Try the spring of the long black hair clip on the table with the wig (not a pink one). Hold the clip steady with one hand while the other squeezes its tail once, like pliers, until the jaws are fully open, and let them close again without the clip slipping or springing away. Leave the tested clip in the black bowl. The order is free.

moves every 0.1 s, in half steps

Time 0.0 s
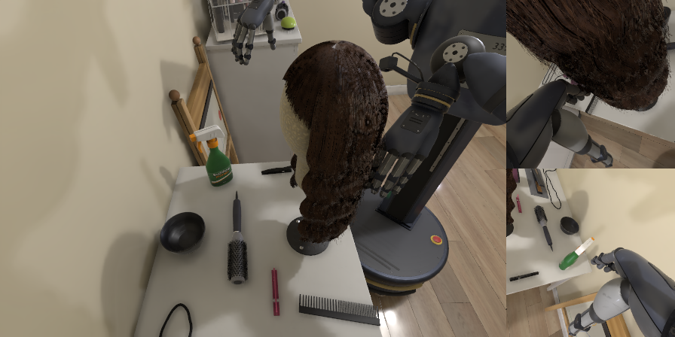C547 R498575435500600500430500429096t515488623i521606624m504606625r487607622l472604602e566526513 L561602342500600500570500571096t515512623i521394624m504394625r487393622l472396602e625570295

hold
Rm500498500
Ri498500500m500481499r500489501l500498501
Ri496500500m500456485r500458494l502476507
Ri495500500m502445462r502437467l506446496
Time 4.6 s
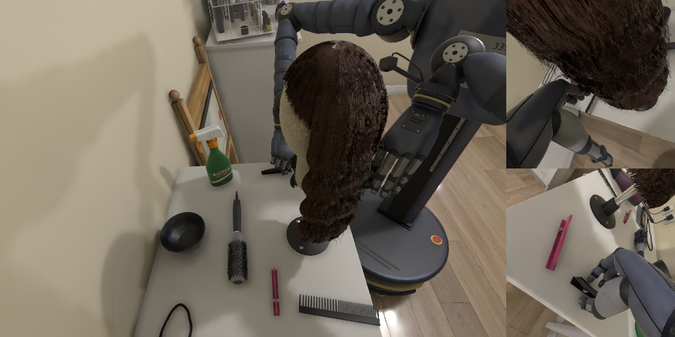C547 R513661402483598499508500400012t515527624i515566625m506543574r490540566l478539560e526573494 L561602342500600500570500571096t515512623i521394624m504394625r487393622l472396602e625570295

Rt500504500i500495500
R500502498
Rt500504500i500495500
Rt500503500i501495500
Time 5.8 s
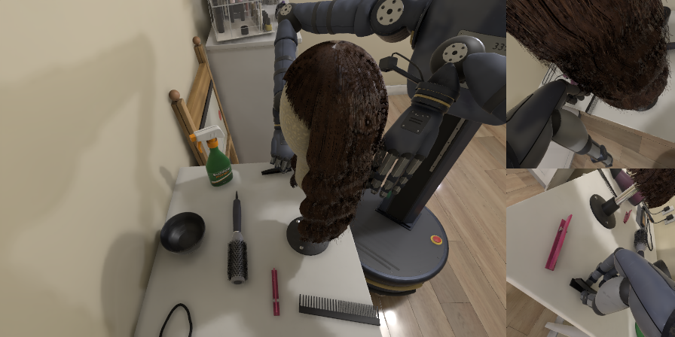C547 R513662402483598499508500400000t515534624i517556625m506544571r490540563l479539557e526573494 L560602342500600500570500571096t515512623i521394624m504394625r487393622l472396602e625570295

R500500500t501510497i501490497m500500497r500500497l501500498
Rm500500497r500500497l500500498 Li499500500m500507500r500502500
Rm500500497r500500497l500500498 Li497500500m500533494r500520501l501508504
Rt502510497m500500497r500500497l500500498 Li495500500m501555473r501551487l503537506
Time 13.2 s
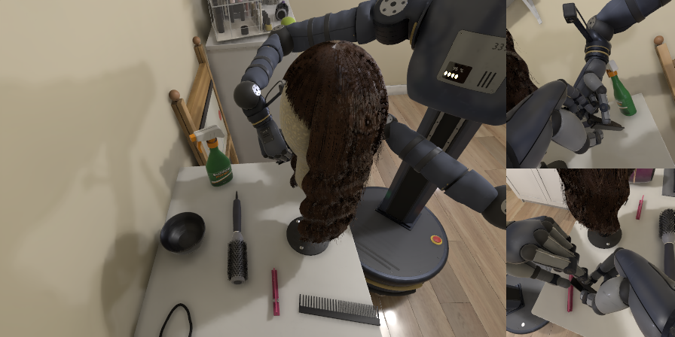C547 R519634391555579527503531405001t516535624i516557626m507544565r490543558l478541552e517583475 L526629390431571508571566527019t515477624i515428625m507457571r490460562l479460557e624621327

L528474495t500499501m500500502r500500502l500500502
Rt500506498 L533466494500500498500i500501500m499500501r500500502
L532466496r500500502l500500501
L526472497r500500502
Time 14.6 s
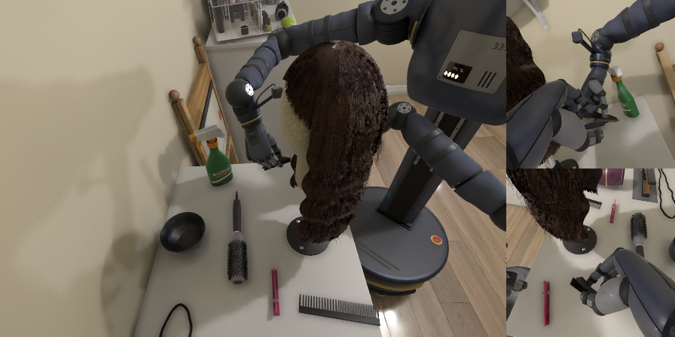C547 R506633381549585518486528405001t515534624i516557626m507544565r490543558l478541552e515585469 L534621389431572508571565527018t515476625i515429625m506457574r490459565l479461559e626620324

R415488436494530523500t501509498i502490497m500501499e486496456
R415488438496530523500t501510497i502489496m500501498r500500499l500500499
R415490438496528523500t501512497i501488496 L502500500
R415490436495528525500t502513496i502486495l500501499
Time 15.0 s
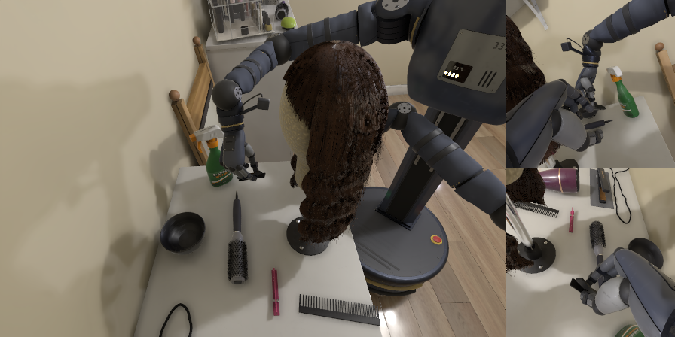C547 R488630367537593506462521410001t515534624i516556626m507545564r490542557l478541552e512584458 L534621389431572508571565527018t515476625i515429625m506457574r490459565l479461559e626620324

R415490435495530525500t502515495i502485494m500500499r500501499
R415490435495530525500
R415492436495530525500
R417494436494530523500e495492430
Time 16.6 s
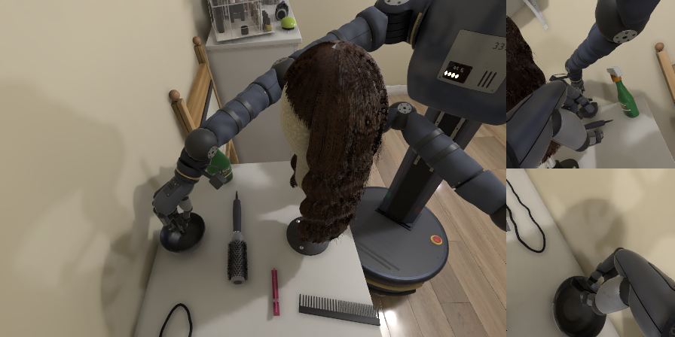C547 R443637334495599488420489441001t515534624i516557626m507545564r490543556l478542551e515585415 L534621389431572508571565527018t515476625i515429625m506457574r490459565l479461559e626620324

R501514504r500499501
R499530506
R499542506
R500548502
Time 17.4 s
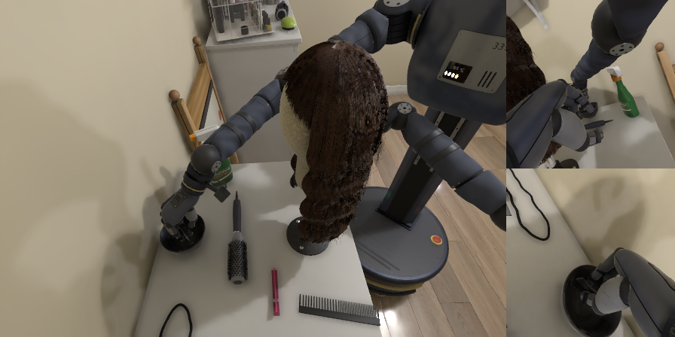C547 R443650334495599488420489441001t515534624i516557626m507545565r490542557l478541552e519590412 L534621389431572508571565527018t515476625i515429625m506457574r490459565l479461559e626620324

hold
hold
hold
hold
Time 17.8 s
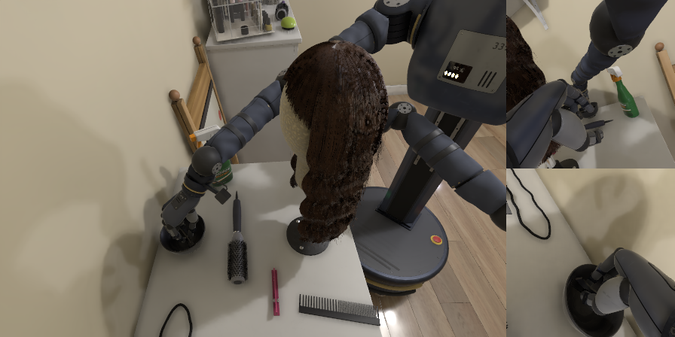C547 R443651334495599488420489441001t515534624i516557626m507545565r490542557l478541552e519590411 L534621389431572508571565527018t515476625i515429625m506457574r490459565l479461559e626620324

Rt501505499i501494498
Rt500502500i500498500
Rt500499500i500501500
Rt500498500i500502500
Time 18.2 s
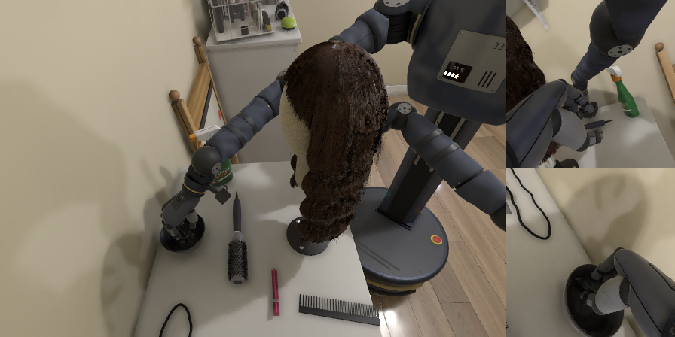C547 R443651334495599488420489441003t515533625i516558626m507545565r490542557l478541552e519590411 L534621389431572508571565527018t515476625i515429625m506457574r490459565l479461559e626620324

Rt500497499i500503499
Rt500496500i499504500
Rt500493500i499509500m500500502r500499504l500499503
Rt500496501m500499506
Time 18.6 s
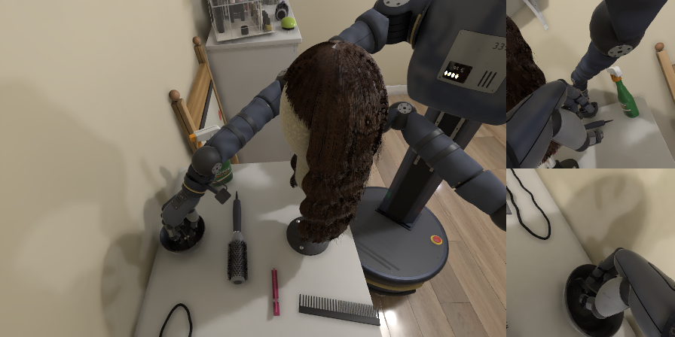C547 R443651334495599488420489441010t515529624i515563626m507545566r490542558l478541553e519590411 L534621389431572508571565527018t515476625i515429625m506457574r490459565l479461559e626620324

Ri500505499
Rm499500503r500500502l501498503
Rm499500502r500500502l501498503
Rm500500502r500500502
Rm500500502r500500502l500500502
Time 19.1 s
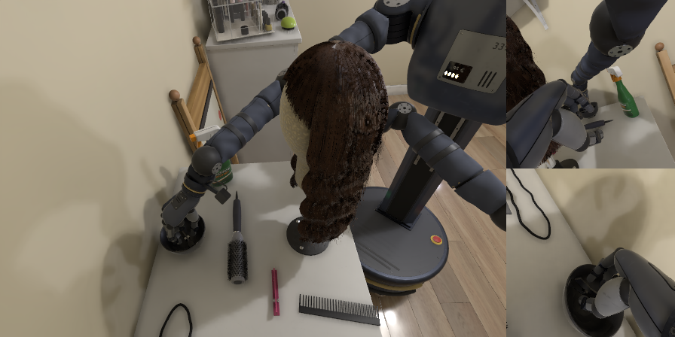C547 R443651334495599488420489441014t515527625i515567625m506544571r490541563l479538557e519590411 L534621389431572508571565527018t515476625i515429625m506457574r490459565l479461559e626620324

R502492500m500500502r500500502
R504480501r500500502
R507466503l500501501
R509454506r500499501
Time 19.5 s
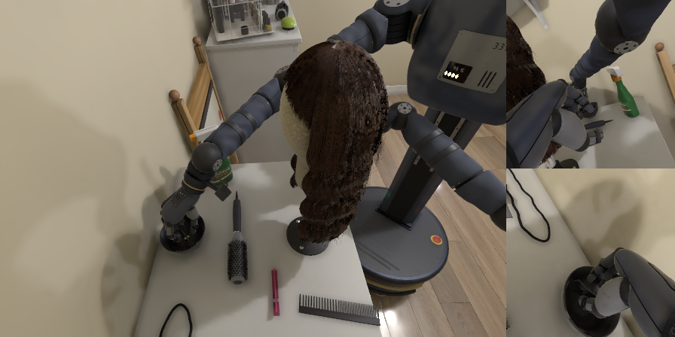C547 R444647334495599488420489441014t515527625i515568625m506544574r490541565l478538559e517589415 L534621389431572508571565527018t515476625i515429625m506457574r490459565l479461559e626620324

R516436507e476478547
R522424510e473470550
R527420511
R528422511
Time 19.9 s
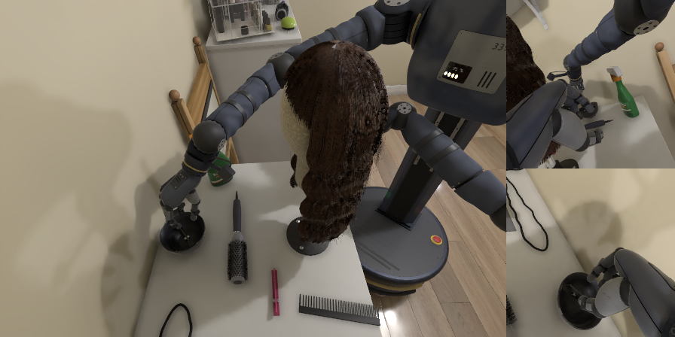C547 R448632336495599488420489441014t515527625i515568625m506544574r490540566l478539560e512584425 L534621389431572508571565527018t515476625i515429625m506457574r490459565l479461559e626620324

R526432509
R520448507
R511472504
hold
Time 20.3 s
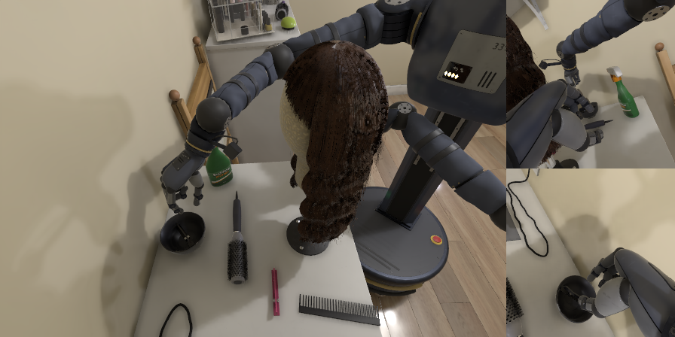C547 R452621338495599488420489441014t515527625i515568625m506544574r490540566l478539560e510581430 L534621389431572508571565527018t515476625i515429625m506457574r490459565l479461559e626620324

hold
hold
hold
hold
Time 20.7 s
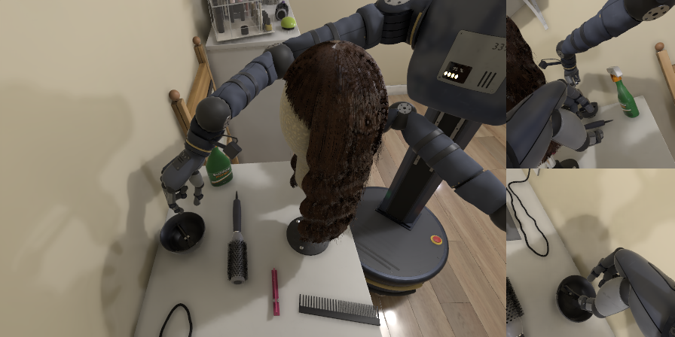C547 R452621338495599488420489441014t515527625i515568625m506544574r490540566l478539560e510581430 L534621389431572508571565527018t515476625i515429625m506457574r490459565l479461559e626620324

hold
hold
hold
hold
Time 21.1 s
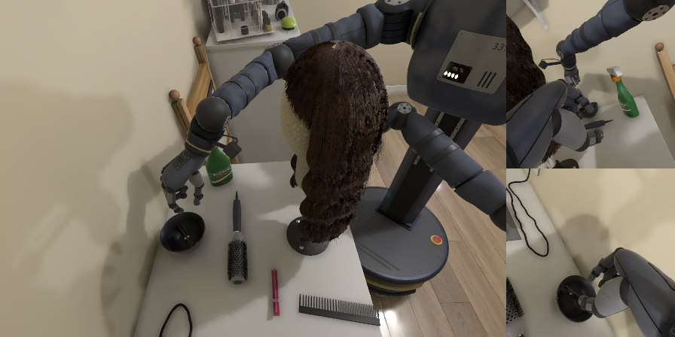C547 R452621338495599488420489441014t515527625i515568625m506544574r490540566l478539560e510581430 L534621389431572508571565527018t515476625i515429625m506457574r490459565l479461559e626620324

hold
hold
hold
hold
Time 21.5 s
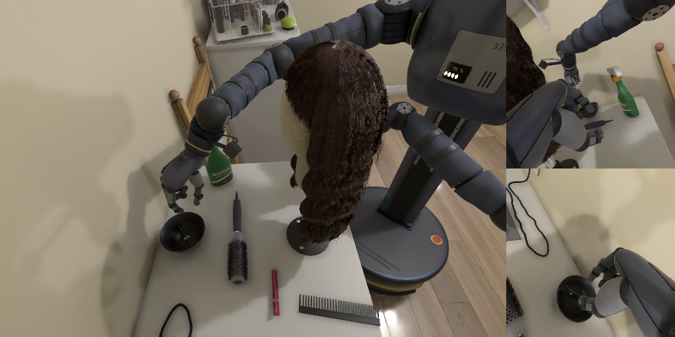C547 R452621338495599488420489441014t515527625i515568625m506544574r490540566l478539560e510581430 L534621389431572508571565527018t515476625i515429625m506457574r490459565l479461559e626620324

done
